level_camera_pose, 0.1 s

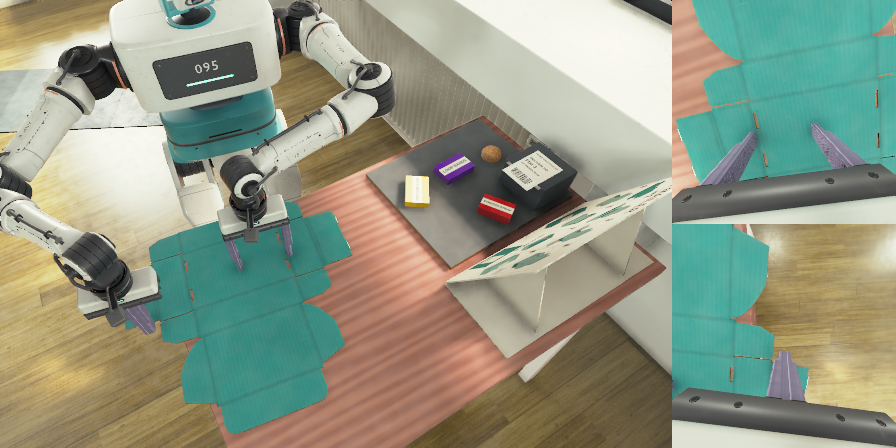R -401 855 388, 0 100 -1, -95 0 -32, 0. L -182 853 551, 0 100 0, -95 0 -32, 100. Base. Camera 1608, -2 80 60, 100 3 0
R400714347500600499405500468000 L455713388500600500405500468100 B500500500

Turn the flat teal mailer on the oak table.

R399706350500600500405500468000 L455714388500600500405500468100
